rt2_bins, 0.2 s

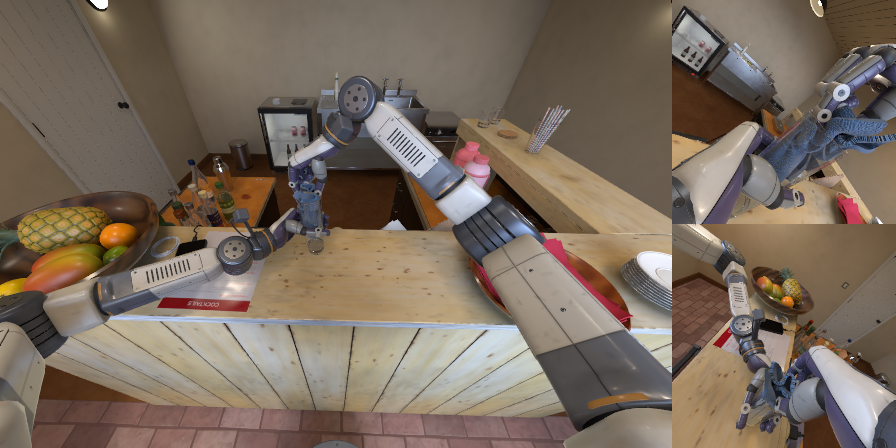R 554 81 1287, -14 2 -99, 14 99 0, 4, tips 14 33 124, 16 61 124, 6 44 74, -10 41 65, -21 39 59. L 566 49 1202, 9 -99 -7, -100 -9 0, 32, tips 15 -6 126, 20 -56 125, 5 -49 123, -13 -56 121, -28 -73 110. Base. Head 2 42. Camera 133 3 1584, 74 3 -67, 3 -100 0

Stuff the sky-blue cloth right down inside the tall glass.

0 128 127 129 128 128 128 224 128 125 128 127 130 128 128 128 128 128 128 128 128 128 128 128 128 128 128 128 128 210 128 128 128 128 128 128 127 127 128 128 128 128 128 128 128 128 128 128 128 128
